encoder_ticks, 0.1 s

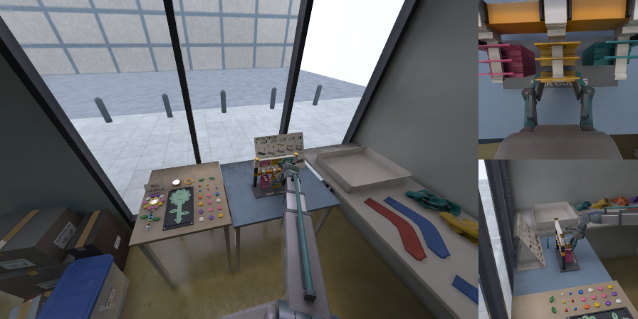R joints 25 85 91 91 13 -60 -28, 737 -271 52, 47 0 -88, -1 -100 0, 51. Torso joints 619. Base. Camera 40 151 823, 78 -17 -60, -22 -98 0
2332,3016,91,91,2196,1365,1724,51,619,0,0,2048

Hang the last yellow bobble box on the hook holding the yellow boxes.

2329,3014,95,95,2195,1368,1726,50,619,0,0,2048
